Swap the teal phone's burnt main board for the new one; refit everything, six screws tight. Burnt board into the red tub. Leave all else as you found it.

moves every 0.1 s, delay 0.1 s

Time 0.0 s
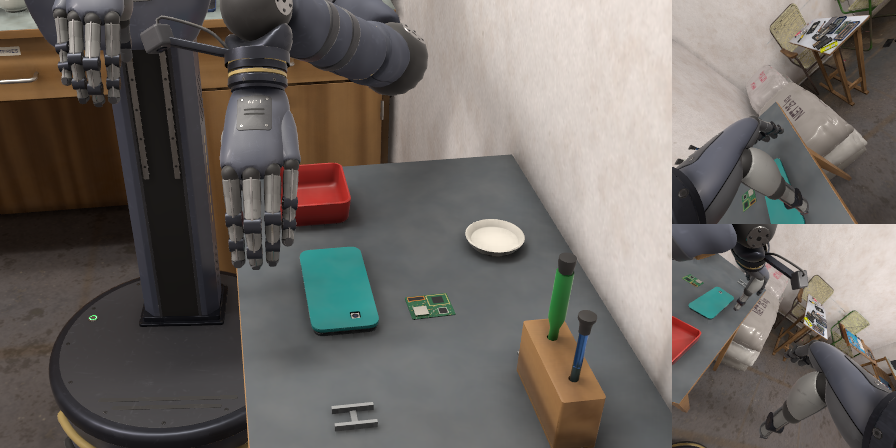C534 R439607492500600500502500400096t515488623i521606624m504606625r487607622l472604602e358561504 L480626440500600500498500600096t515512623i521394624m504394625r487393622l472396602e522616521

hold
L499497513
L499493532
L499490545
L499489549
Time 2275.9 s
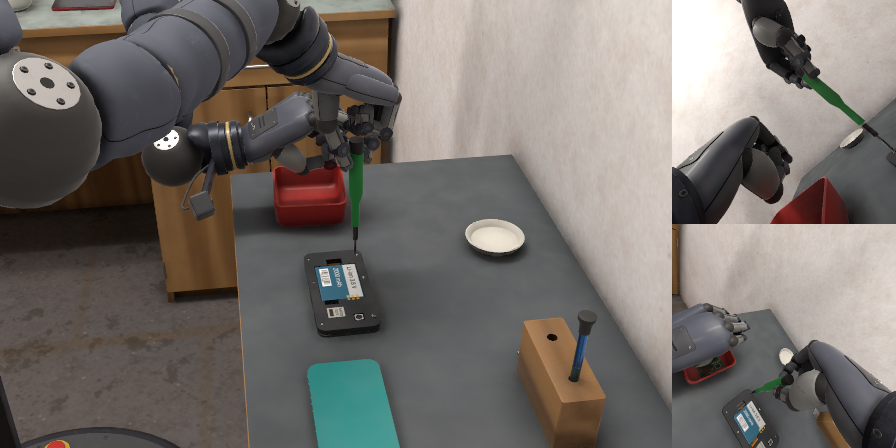C534 R508616457505600498573498568001t516537624i515562625m507545563r490543556l478542551e455559369 L509632487585549519449586506000t521456581i517452624m506456574r490460566l477462560e438594550

R501499500501461500500
R502499499501464500500
R503499499501466500500
R503499499500467500500
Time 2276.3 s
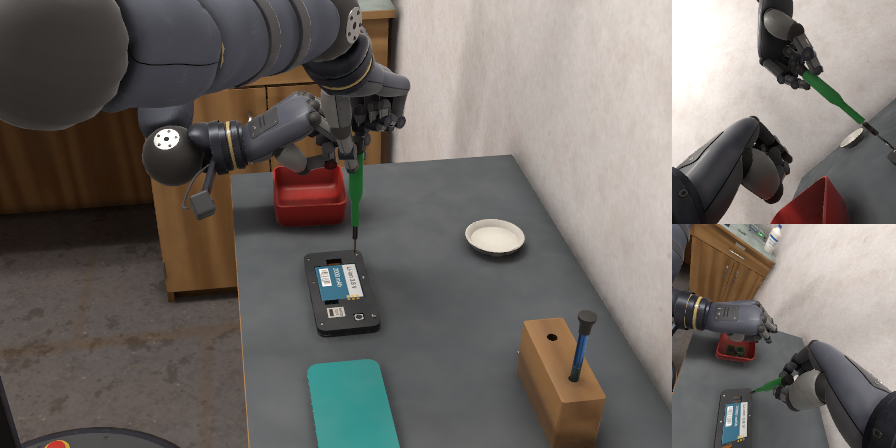C534 R509616457505600501533497594001t516537624i515561625m507545563r490543556l478542551e461548367 L509632487585549519449586506000t521456581i517452624m506456574r490460566l477462560e438594550

R502500500500464500500
R501500501501460501500t501517493i503481492e514503521
R500499502501457501500
R501498502501452500500
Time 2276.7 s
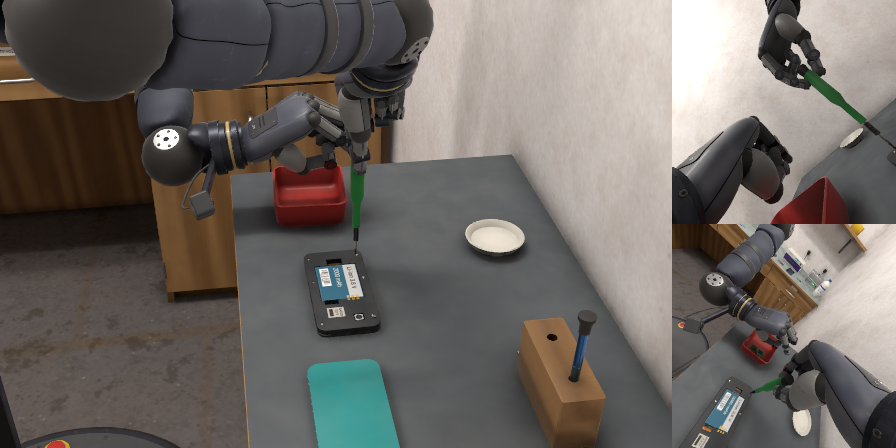C534 R509616457503600504479497598001t515536624i515561625m507545563r490543556l478542551e467546373 L509632487585549519449586506000t521456581i517452624m506456574r490460566l477462560e438594550

R501500502500447500500
R501500502500444500500e526496554
R501500502499443500500
R501500502499443499500
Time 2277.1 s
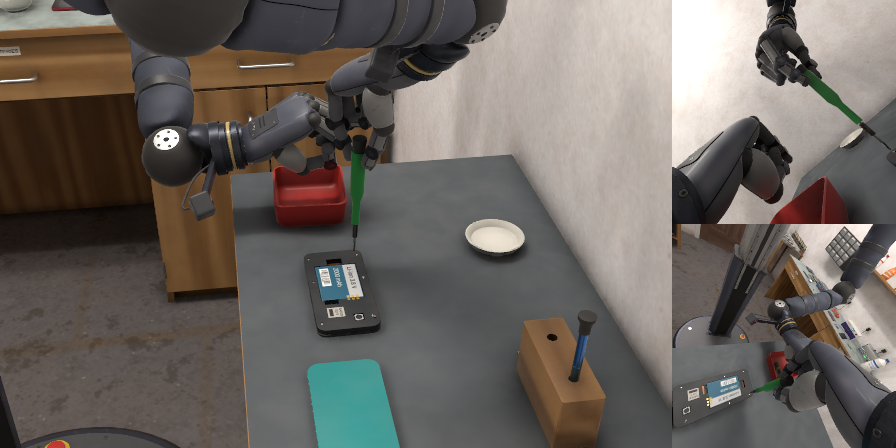C534 R510616458499600506411496545002t515536624i516560624m507545563r490543556l478542551e479546397 L509632487585549519449586506000t521456581i517452624m506456574r490460566l477462560e438595550

R500500502499445499500e513491553
R500499501499455500500
R501500500499468500500
R500501499499482499500
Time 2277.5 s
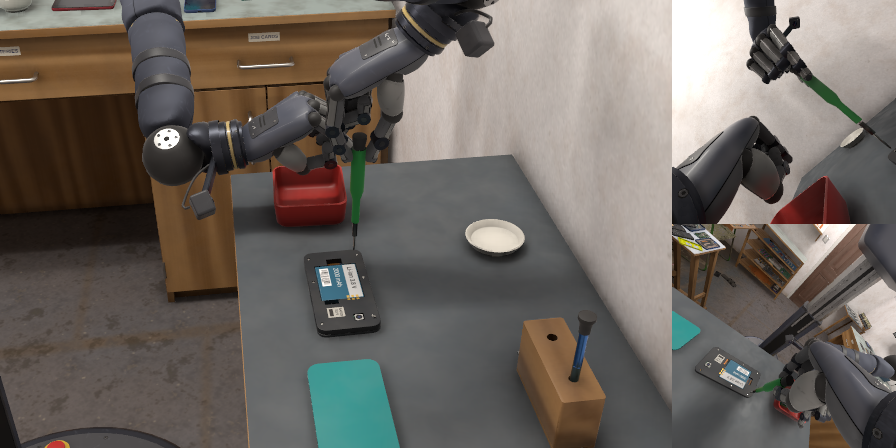C534 R510616459496600504401496486002t515536624i516560624m507545563r490543556l478542551e483544412 L509632487585549519449586506000t521456581i517452624m506456574r490460566l477462560e438594550

R500502499
hold
hold
hold
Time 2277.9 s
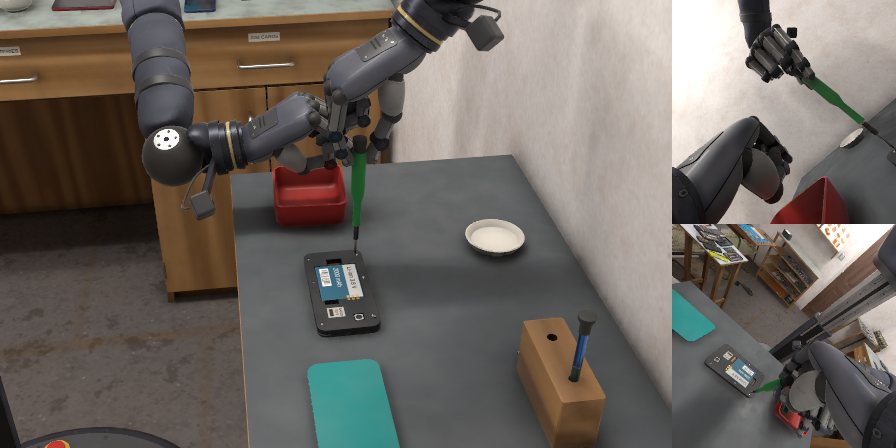C534 R510616458496600503403497476002t515536624i516560624m507545563r490543556l478542551e483543415 L509632487585549519449586506000t521456581i517452624m506456574r490460566l477462560e438594550

R499500500501500499500
R499499499502500498500
hold
R500500499t502519493i503483493
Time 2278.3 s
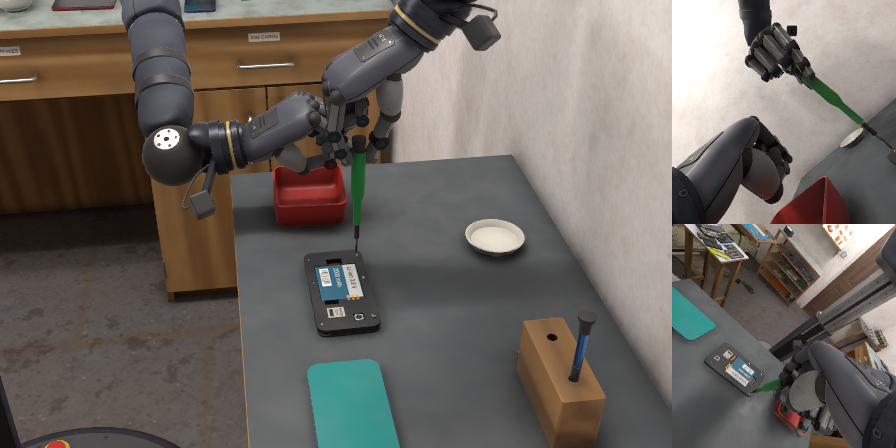C534 R510616458498600505403499476002t515536624i516560624m507545563r490543556l478542551e483543413 L509632487585549519449586506000t521456581i517452624m506456574r490460566l477462560e438594550

hold
hold
hold
R500500500500500499500
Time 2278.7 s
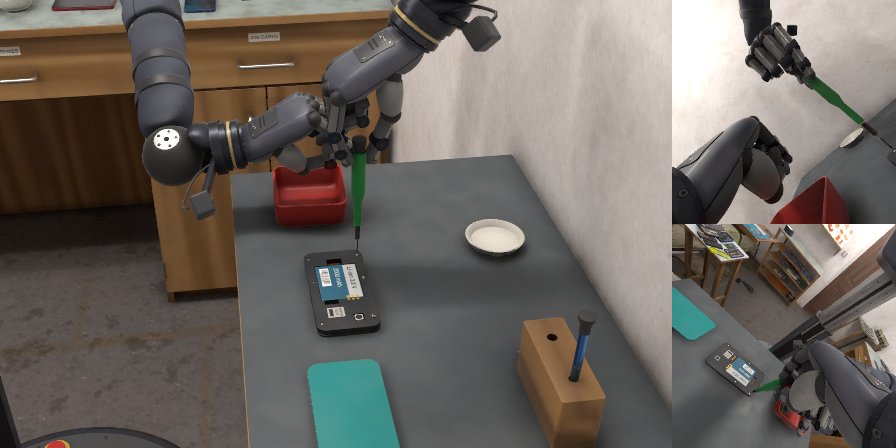C534 R510617458498600505403499476002t515536624i516561624m507545563r490543556l478542551e483543413 L509632487585549519449586506000t521456581i517452624m506456574r490460566l477462560e438594550

hold
hold
R500501500
hold
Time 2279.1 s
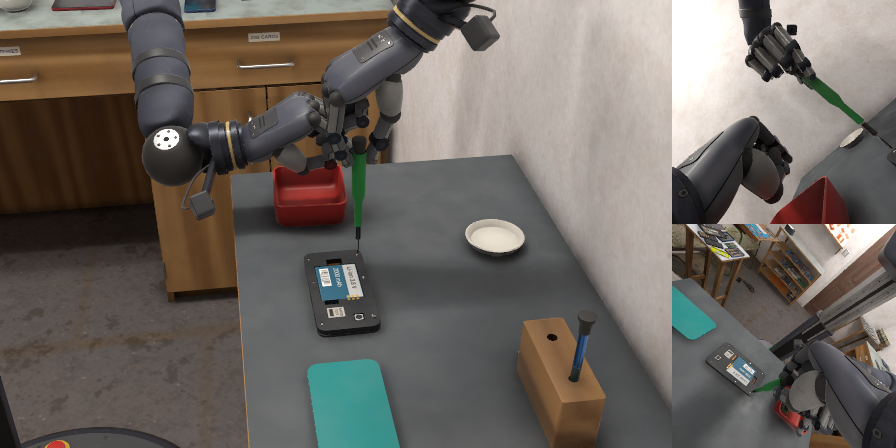C534 R510617458499600505403500476002t515536624i516561624m507545563r490543556l478542551e483543413 L509632487585549519449586506000t521456581i517452624m506456574r490460566l477462560e438594550

hold
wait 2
R499500500
hold
hold
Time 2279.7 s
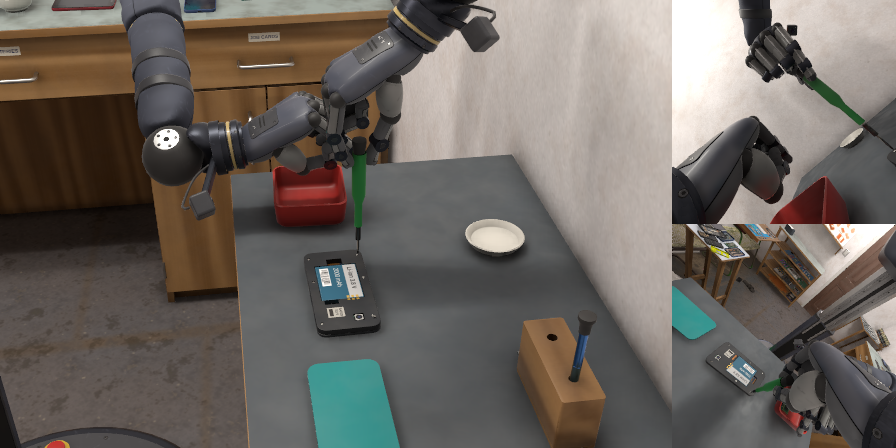C534 R510617458499600505403500476002t515536624i516561624m507545563r490543556l478542551e483543413 L509632487585549519449586506000t521456581i517452624m506456574r490460566l477462560e438594550

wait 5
R500500501
hold
hold
hold
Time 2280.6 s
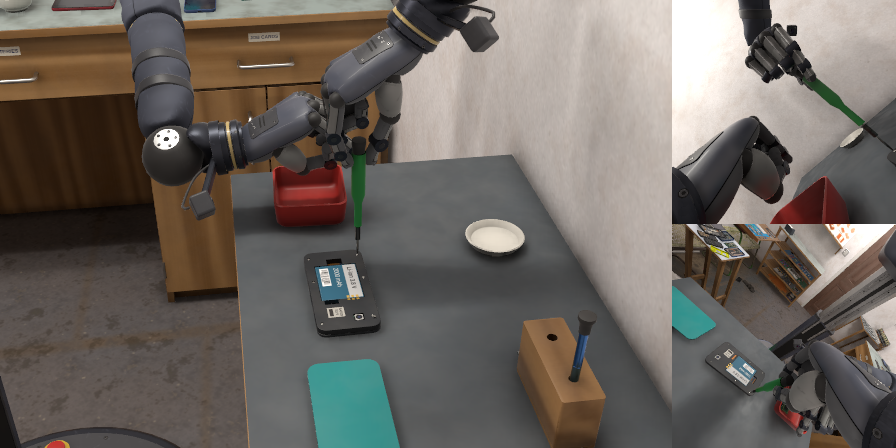C534 R510617458499600505403500476002t515536624i516561624m507545563r490543556l478542551e483543413 L509632487585549519449586506000t521456581i517452624m506456574r490460566l477462560e438594550

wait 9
R499499499
hold
hold
hold
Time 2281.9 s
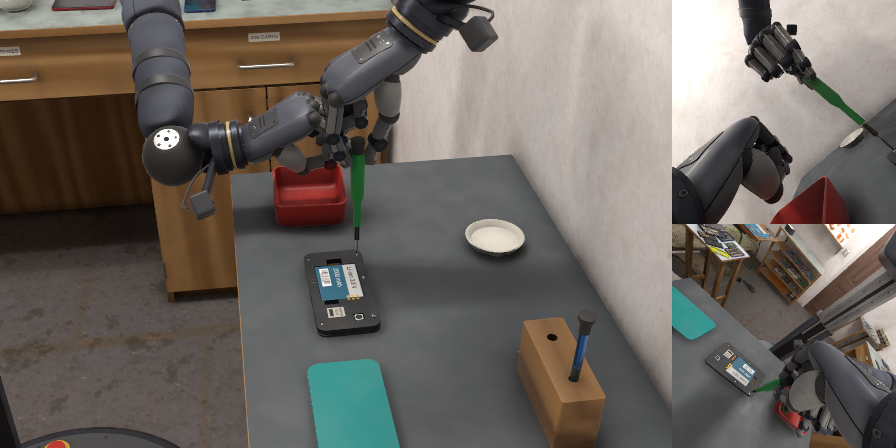C534 R509617458499600505403500476002t515536624i516561624m507545563r490543556l478542551e483543413 L509632487585549519449586506000t521456581i517452624m506456574r490460566l477462560e438594550

R500501500
R500502501
R500502501
R500501500
hold
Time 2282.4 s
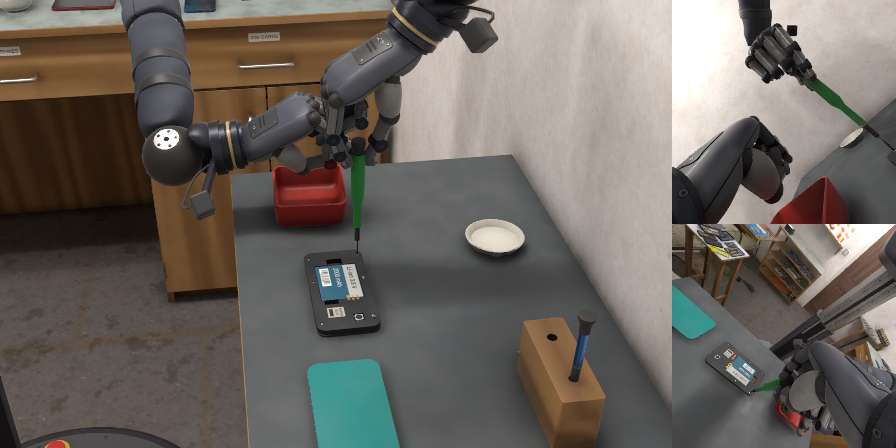C534 R509617458499600505403500476002t515536624i516560624m507545563r490543556l478542551e483544413 L509632487585549519449586506000t521456581i517452624m506456574r490460566l477462560e438594550

hold
R500499500
R500498500
hold
R500499501t503520493i503484494
hold
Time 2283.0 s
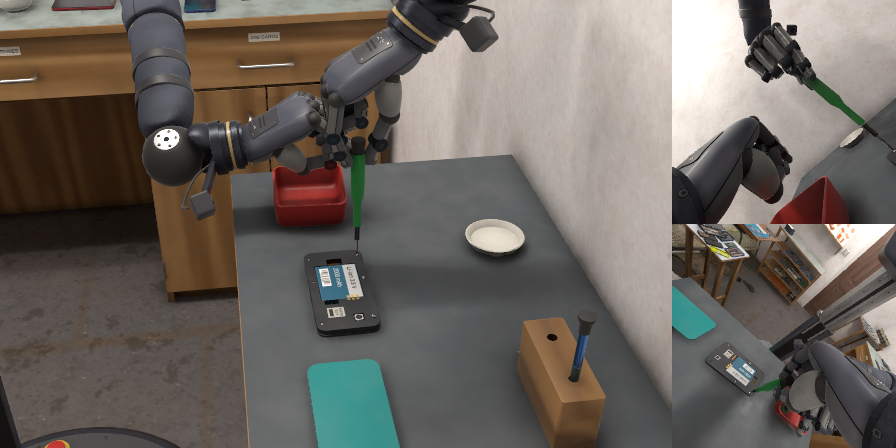C534 R509617458499600505403500476002t515536624i516560624m507545563r490543556l478542551e483543413 L509632487585549519449586506000t521456581i517452624m506456574r490460566l477462560e438594550

hold
hold
R500501500
R500502500
